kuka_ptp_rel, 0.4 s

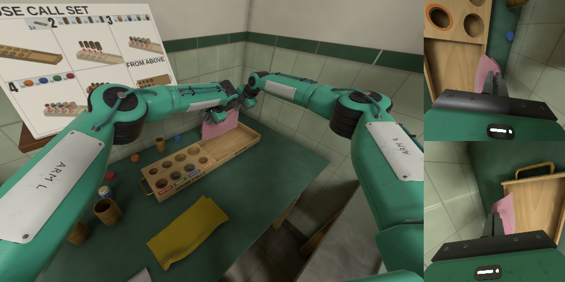R joints 96 28 -104 50 107 -53 -101, 884 -250 993, 46 26 -85, -73 -42 -53, 2. L joints 101 -14 -118 45 87 -76 0, 784 -85 990, 45 27 -85, 74 42 53, 8. Torso joints 614. Base. Head -8 40. Camera 141 -14 1414, 76 -11 -65, -14 -99 0

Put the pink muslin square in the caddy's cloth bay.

R: PTP_REL {A1 -0.34, A2 1.12, A3 -0.67, A4 1.90, A5 -0.38, A6 1.23, A7 0.72}
R: GRIP(5.3)
L: PTP_REL {A1 -0.59, A2 -0.07, A3 -0.17, A4 1.06, A5 -0.69, A6 0.28, A7 1.46}
L: GRIP(4.9)
